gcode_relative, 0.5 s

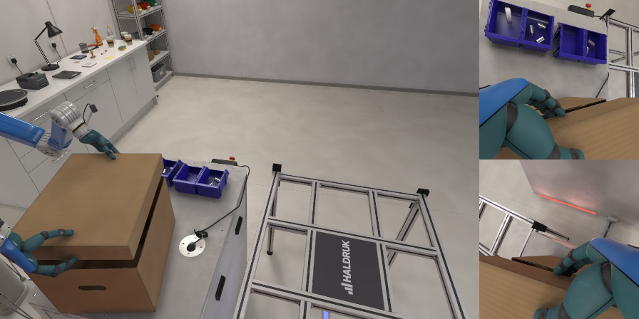R 760 -269 1294, 61 68 -40, 11 -57 -82, 57, tips 17 13 124, 22 81 125, 4 90 125. L 728 92 1294, 73 -56 -40, 0 -58 81, 57, tips 17 -13 125, 22 -79 125, 4 -90 126. Base. Camera 1241 -669 1900, -8 79 -61, 100 8 -2

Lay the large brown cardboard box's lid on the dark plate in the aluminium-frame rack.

T1 G91 G1 X0.3 Y-0.7 Z0.8 A0.0 B0.0 C0.0 S42.6
T1 M100 (thumb) -0.7 -0.9 0.7
T2 G91 G1 X-0.1 Y-1.3 Z1.0 A0.0 B0.0 C0.0 S41.5
T2 M100 (thumb) -0.9 0.8 -0.3
T2 M100 (index) 0.2 0.3 0.2
T2 M100 (middle) 1.1 0.1 -0.4
M100 (base) -0.1 1.3 0.0
